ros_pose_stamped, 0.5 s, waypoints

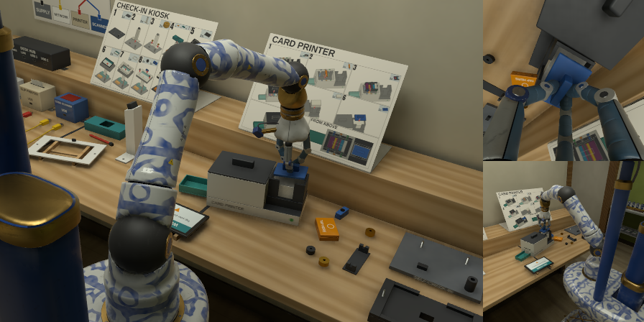R 603 -57 147, 10 -6 -99, 97 23 9, 6, tips 0 -15 146, 6 7 143, -6 8 143. Base. Camera -497 -477 817, 77 40 -50, 49 -87 7
pose: {position: {x: 0.6034, y: -0.0572, z: 0.1470}, orientation: {x: 0.622, y: 0.781, z: 0.009, w: 0.060}}
gripper: {position: 0.0064}
thumb: {thumb_x: 0.0000, thumb_y: -0.0147, thumb_z: 0.1458}
index: {index_x: 0.0057, index_y: 0.0075, index_z: 0.1429}
middle: {middle_x: -0.0057, middle_y: 0.0076, middle_z: 0.1428}
base: {forward: 0.0000, left: 0.0000, turn_left: 0.000}

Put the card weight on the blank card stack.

pose: {position: {x: 0.6037, y: -0.0555, z: 0.1356}, orientation: {x: 0.623, y: 0.781, z: 0.016, w: 0.047}}
gripper: {position: 0.0037}
thumb: {thumb_x: 0.0000, thumb_y: 0.0062, thumb_z: 0.1340}
index: {index_x: -0.0104, index_y: -0.0065, index_z: 0.1298}
middle: {middle_x: 0.0099, middle_y: -0.0055, middle_z: 0.1306}
